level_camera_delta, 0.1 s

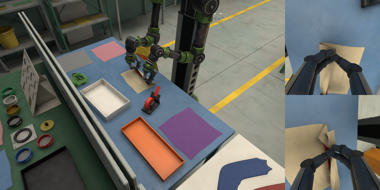R -74 889 1170, 34 92 22, 77 -40 49, 0, tips 0 -4 142, 12 5 144, -12 6 144. L 20 882 1002, 1 100 0, -82 1 -57, 0, tips 0 4 146, 12 -4 147, -12 -4 147. Base. Camera 944, -2 72 69, 100 3 0

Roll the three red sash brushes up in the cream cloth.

R499499499500500500501t500508496i500493497m500493497 L499500499500500499500t500482490i500514493m500514493 B500500500
